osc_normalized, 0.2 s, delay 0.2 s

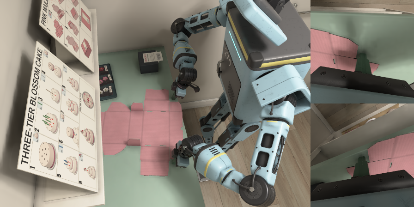R 308 -92 14, 29 -3 -96, 12 99 0, 0. L 359 287 14, 31 -3 -95, 14 99 1, 0. Base. Camera 492 732 1184, -5 -56 -83, -99 10 0

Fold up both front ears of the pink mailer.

[0.000, 0.004, 0.000, 0.000, 0.000, 0.000, 1.00, 0.000, -0.006, 0.009, -0.007, 0.000, 0.004, 1.00, 0.000, 0.000, 0.000]
